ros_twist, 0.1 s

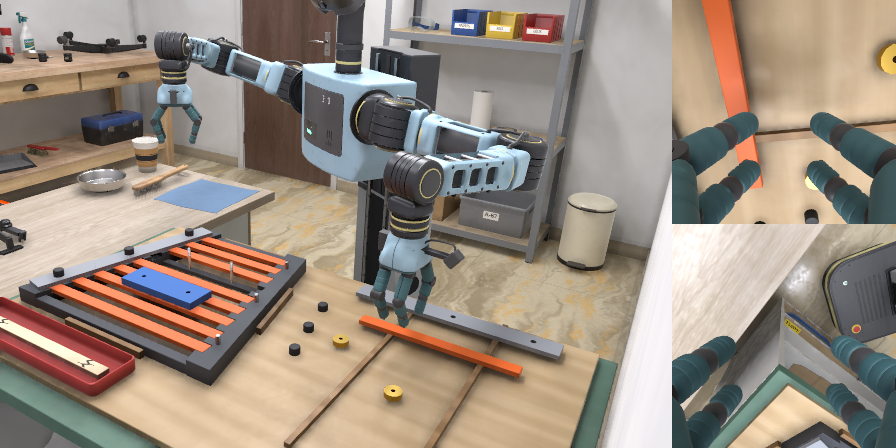R 400 -240 198, 0 0 -100, -94 34 0, 60, tips 19 -38 131, 19 38 131, -19 37 131, -19 -38 131. L 263 575 99, 0 0 -100, 91 42 0, 32, tips 18 24 131, 19 -24 131, -19 -24 131, -19 24 131. Base. Camera 778 1259 587, -46 -81 -38, -88 48 4

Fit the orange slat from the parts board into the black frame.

right_twist: {linear: {x: 0.000, y: 0.000, z: 0.000}, angular: {x: 0.00, y: 0.00, z: 0.00}}
right_gripper: {position: 0.060}
right_thumb: {thumb_x: 0.000, thumb_y: 0.000, thumb_z: 0.000}
right_index: {index_x: 0.000, index_y: 0.000, index_z: 0.000}
right_middle: {middle_x: 0.000, middle_y: 0.000, middle_z: 0.000}
right_ring: {ring_x: 0.000, ring_y: 0.000, ring_z: 0.000}
left_twist: {linear: {x: 0.000, y: 0.000, z: 0.000}, angular: {x: 0.00, y: 0.00, z: 0.00}}
left_gripper: {position: 0.032}
left_thumb: {thumb_x: 0.000, thumb_y: 0.000, thumb_z: 0.000}
left_index: {index_x: 0.000, index_y: 0.000, index_z: 0.000}
left_middle: {middle_x: 0.000, middle_y: 0.000, middle_z: 0.000}
left_ring: {ring_x: 0.000, ring_y: 0.000, ring_z: 0.000}
cmd_vel: {linear: {x: 0.010, y: -0.032}, angular: {z: 0.31}}
